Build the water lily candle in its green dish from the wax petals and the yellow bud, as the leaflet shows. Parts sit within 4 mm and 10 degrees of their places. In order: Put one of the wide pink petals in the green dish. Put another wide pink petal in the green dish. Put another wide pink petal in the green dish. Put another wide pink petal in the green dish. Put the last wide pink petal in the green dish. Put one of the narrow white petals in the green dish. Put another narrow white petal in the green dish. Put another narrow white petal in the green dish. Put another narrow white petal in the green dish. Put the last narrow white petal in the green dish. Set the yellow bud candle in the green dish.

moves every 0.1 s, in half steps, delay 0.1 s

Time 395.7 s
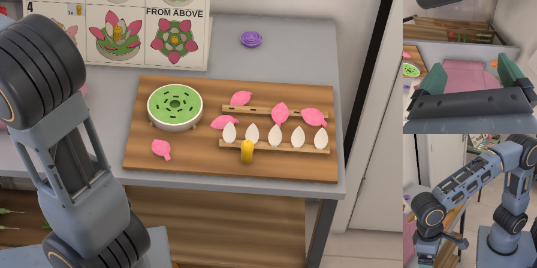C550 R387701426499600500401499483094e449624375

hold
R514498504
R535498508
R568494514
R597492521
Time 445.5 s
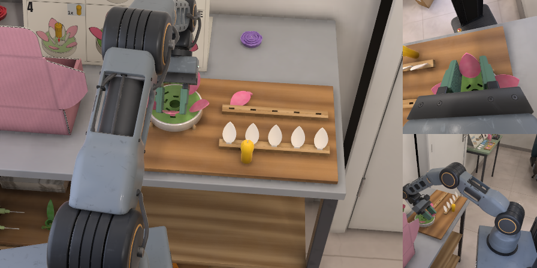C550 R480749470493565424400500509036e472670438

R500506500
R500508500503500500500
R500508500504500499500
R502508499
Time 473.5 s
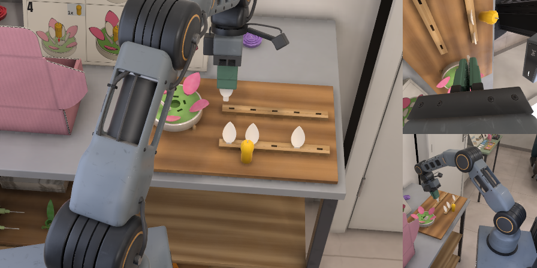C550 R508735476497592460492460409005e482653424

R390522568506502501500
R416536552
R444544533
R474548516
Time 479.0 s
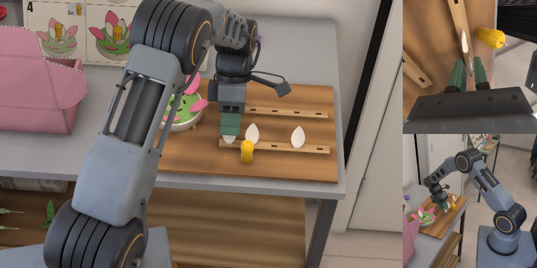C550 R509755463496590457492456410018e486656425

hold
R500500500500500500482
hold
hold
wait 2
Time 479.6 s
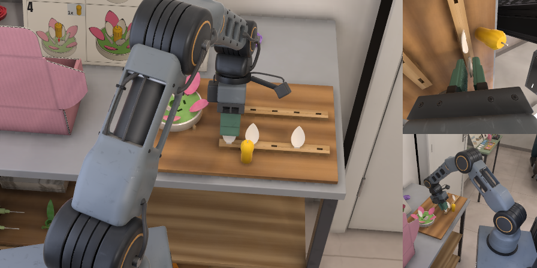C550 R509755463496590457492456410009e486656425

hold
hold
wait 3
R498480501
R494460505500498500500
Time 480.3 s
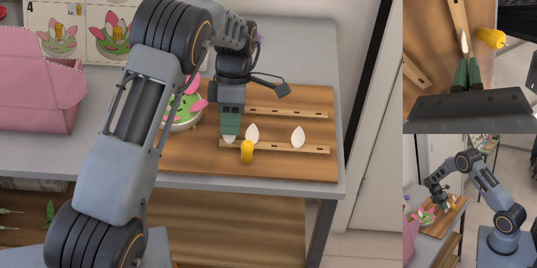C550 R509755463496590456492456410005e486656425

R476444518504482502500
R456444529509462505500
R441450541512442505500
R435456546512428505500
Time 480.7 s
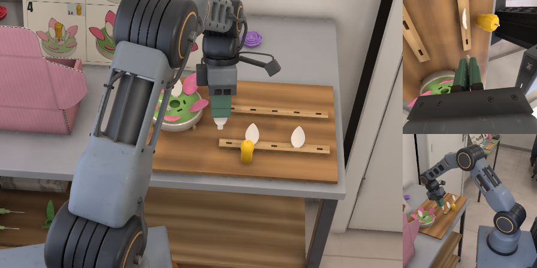C550 R505745466500591459504459409005e481650422

R433466548511420504500
R434472549510418502500
R436478548504420499500
R436484548500422497500
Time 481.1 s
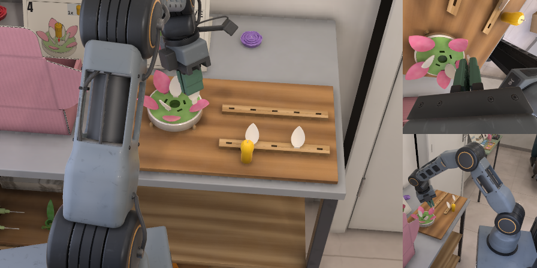C550 R491738476517594472554467422005e469645420

R439496543499432496500
R447508536499446496500
R460532528499466496500
R473550520499484498500
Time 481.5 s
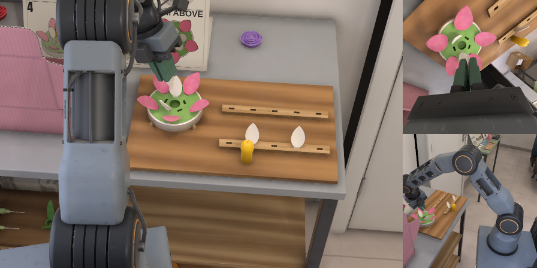C550 R477737485532593485584464460005e461645421

R485552510
R494542502
R499524498
hold
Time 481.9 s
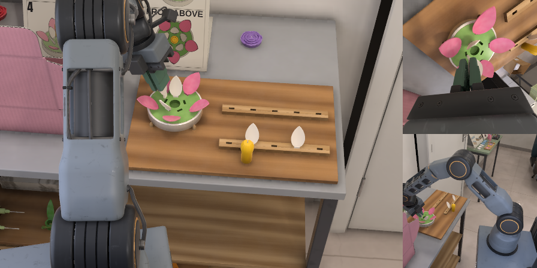C550 R474746487533593485586464463005e459650426

hold
hold
R500502500
R502506499501498502500
R502510499503498503500
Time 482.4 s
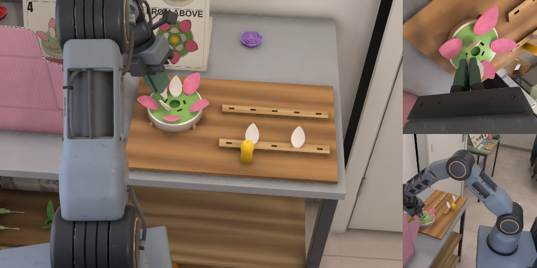C550 R474747487533593485586464463005e459650426

R502508499
R500506500
R500506500
R500508500500500497500
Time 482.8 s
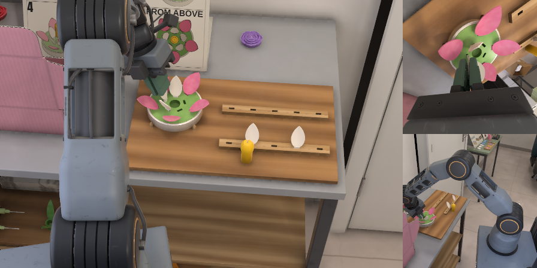C550 R474749487532594487586465463005e459650427

R500508500499500496500
R498508501
R498508501497500497500
R500506500497500497500
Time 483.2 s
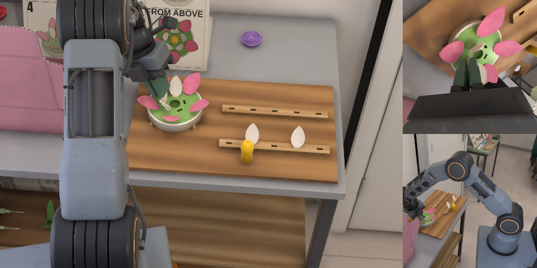C550 R474751487534593486586464464005e459651428

R500504500
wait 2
R500502500500500500510
R500502500500500500508
hold
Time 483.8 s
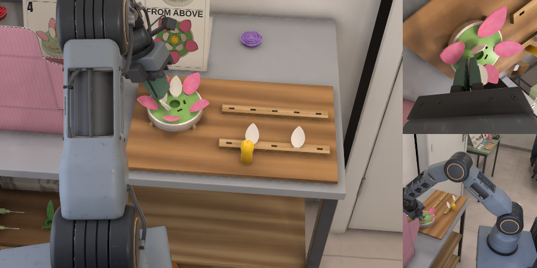C550 R474751487535592485585462464005e458652428

hold
hold
hold
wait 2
R494480502
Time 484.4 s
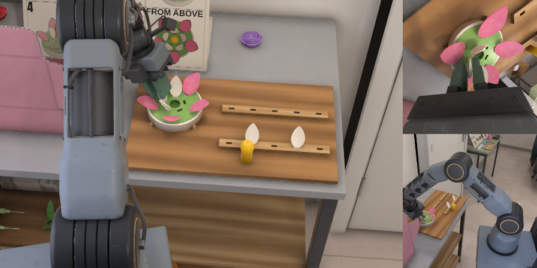C550 R474752487535592485585462464013e458653428

R488464505
R498456501502504499500
R516462494501512502505
R546472483502534506500
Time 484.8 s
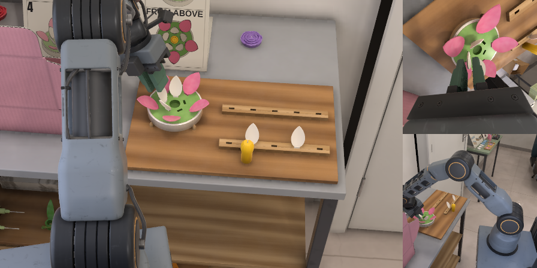C550 R473746487535592485585462463013e458650426

R568482472504556507500
R584490464502572506500
R592496460498580504500
R596500457494582502500
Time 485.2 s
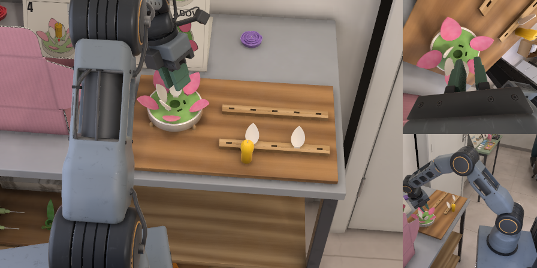C550 R486741482524594476568466435018e466648424

R599504457492582499500
R596504457489580496500
R592508458485574494500
R583512462488556495500
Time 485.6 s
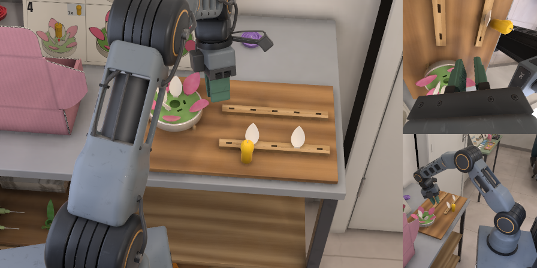C550 R506742473505592462520462410018e480652424

R567514468491536495500
R541516474495516497500
R517520483
R505514491
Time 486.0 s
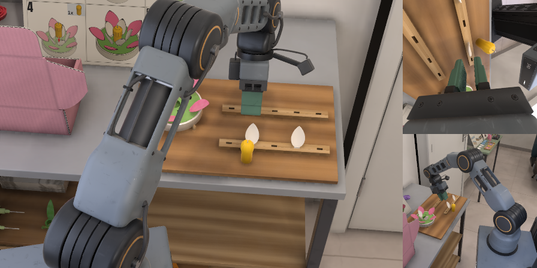C550 R519744467495590456492456411018e489657424

hold
R500500500500500500500
hold
R500504500
R501516494502500499500
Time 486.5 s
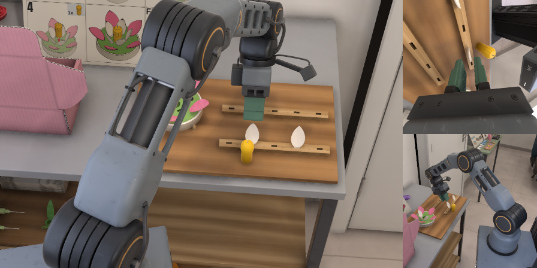C550 R521746466496589456492455411018e490657424

R501528489
R499532486
R499530486
R498526488
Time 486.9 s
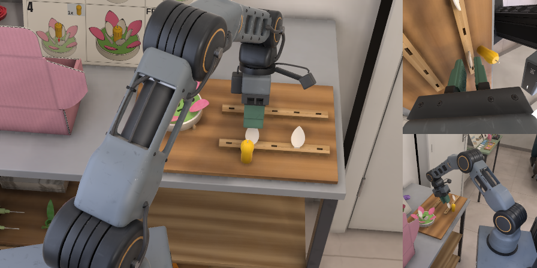C550 R521750464496590456492456411018e490658424

R500518490
R499510496
hold
R500500500
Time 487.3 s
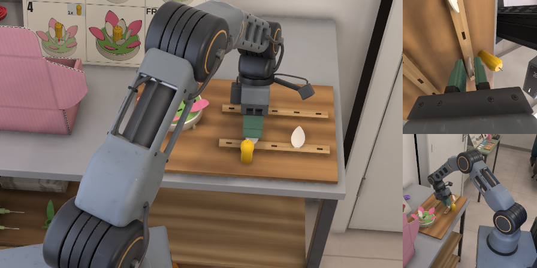C550 R521755462496590456492456411018e491659425

R500500500500500500482
hold
R500500500
hold
hold
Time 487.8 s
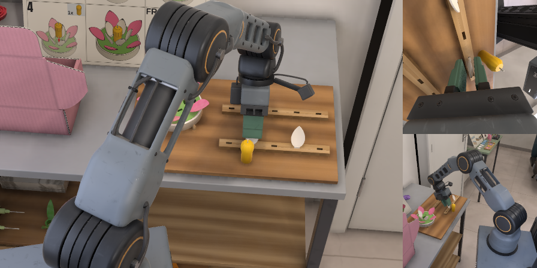C550 R521755462496590456492456411015e491659425

hold
hold
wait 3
R498482501
R496466501502504499500
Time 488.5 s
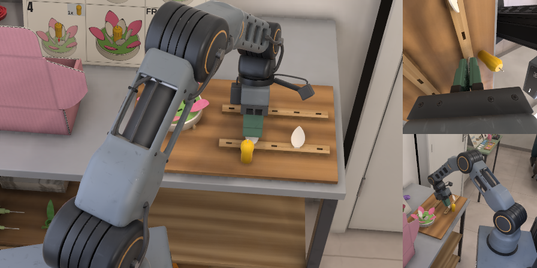C550 R521755462496590456492456411005e491659425

R484460506505518493500
R472470510510534487500
R466474515513552481500
R466476515516566479500
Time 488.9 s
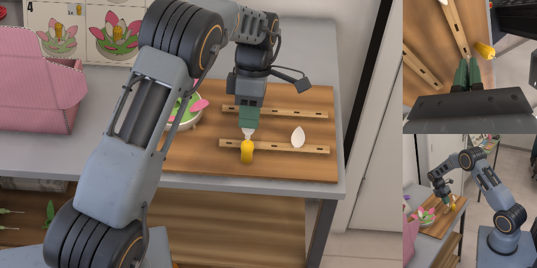C550 R518749463495592460479460411005e488654422

R466478515519576479500
R464480517519580482500
R464480519520582486500
R464482519519582489500
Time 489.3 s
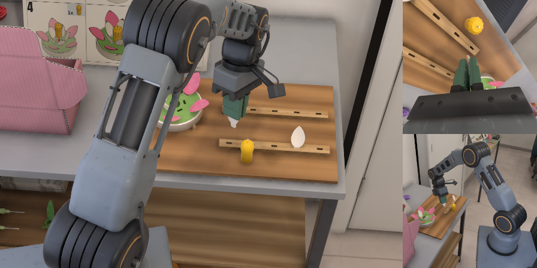C550 R510744466492597476431477431005e484646417

R464482517518582493500
R464484517516584497500
R466484518514584501500
R464486519514584504500
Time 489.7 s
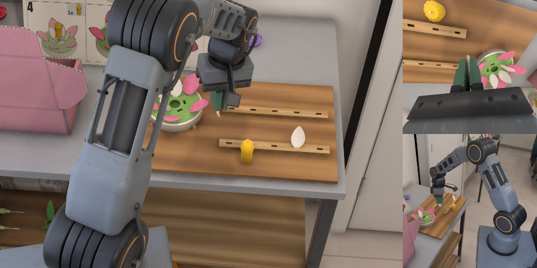C550 R503740470488599494403487481005e480640411

R463488518515584508500
R463488518515582511500
R464490517514582517500
R464494517511578519500
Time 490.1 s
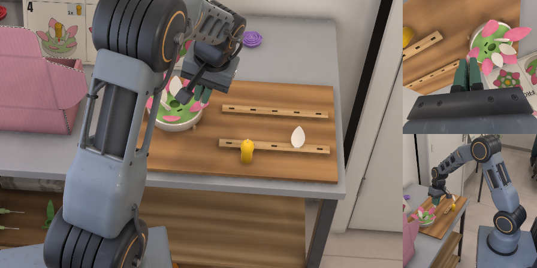C550 R496738473485598511407482531005e477636407

R466498515509568521500
R469504516510556518500
R471524511506540513500
R474544509502524509500
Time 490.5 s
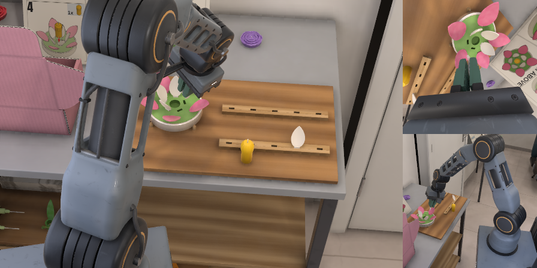C550 R488737477482594529442466574005e474634404

R482550507501510504500
R494542502
R500524500
hold
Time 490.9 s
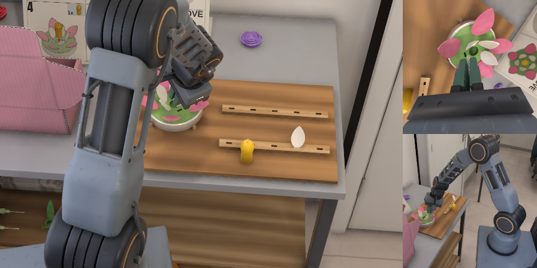C550 R484746478481593532452463580005e475637409

hold
hold
R502502499
R503506500499500498500
R503508500
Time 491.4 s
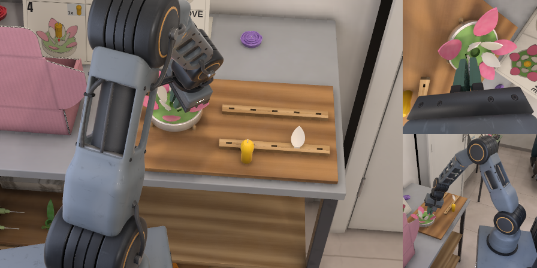C550 R484747478481593532452463580005e475638410

R501508502
R500508500
R500506500501500502500
R500506500
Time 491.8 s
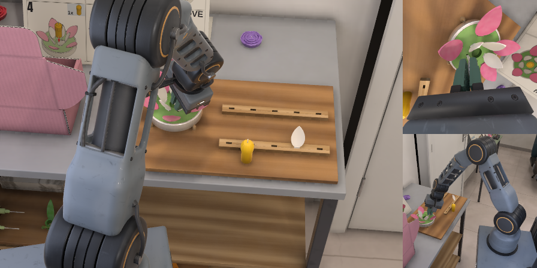C550 R485749478482593531452464580005e475638411

R502508499503500503500
R500508500504500502500
R500508500504500502500
R500506500
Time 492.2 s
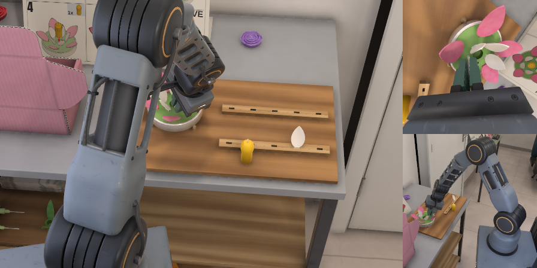C550 R485751478480592533452462579005e476639412

hold
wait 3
R500500500500500500510
R500500500500500500508
hold
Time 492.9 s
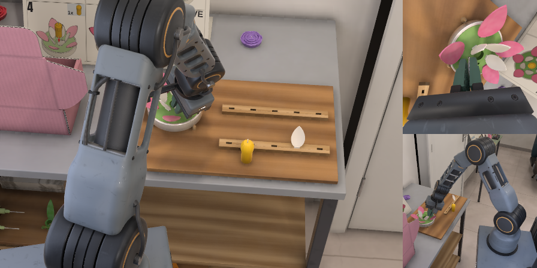C550 R485752478480592534453461579005e477640412

hold
hold
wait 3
R504480492
R510464487
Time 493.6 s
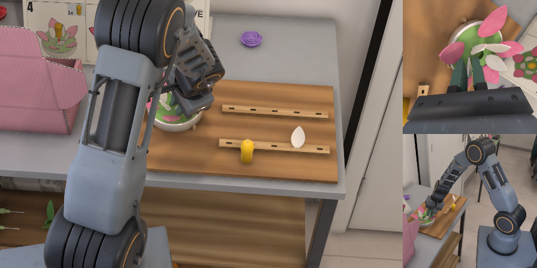C550 R485752478480592534453461579013e477640412

R526462484497502500500
R540476485490504500505
R555486488480510501500
R567492486470518501500
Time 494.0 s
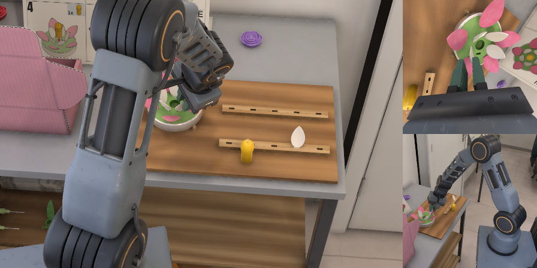C550 R488745475480592533453462580013e477636407

R590494483456528497500
R611494478442536493500
R625496475436540488500
R627498475435542484500
